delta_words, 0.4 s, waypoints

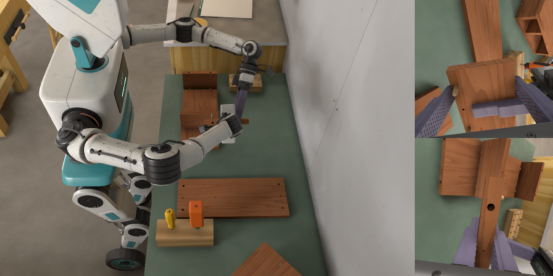R 59 1000 874, -1 72 70, -2 -70 72, 18. L 97 984 872, -23 68 -70, 1 -72 -70, 101. Base. Camera 1180, -1 78 62, 100 1 0

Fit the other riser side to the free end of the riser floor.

R up 1 tipaway 0 close 18 L right 0 tipaway 0 open 21 B500500500
